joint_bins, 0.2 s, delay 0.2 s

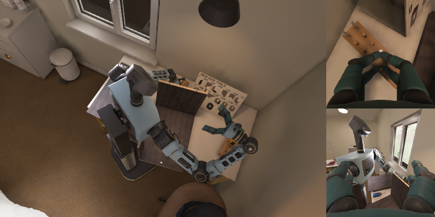R joints 30 62 15 97 -15 102 -132, 315 -301 1479, -28 96 0, 96 28 -1, 112, tips 18 -73 127, 19 73 127, -19 73 127, -19 -73 127. L joints 29 14 -31 50 37 -49 66, 574 183 817, 34 -22 -91, -54 -84 0, 0, tips 18 6 130, 19 -7 131, -19 -9 131, -19 11 131. Torso joints 873. Base. Camera -177 -432 2448, 29 29 -91, 82 -57 8

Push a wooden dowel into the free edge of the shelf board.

128 128 128 128 128 128 128 255 128 128 128 128 128 128 128 128 128 128 128 128 126 131 129 139 127 122 132 0 128 128 128 128 128 128 128 128 128 128 128 128 128 128 128 128
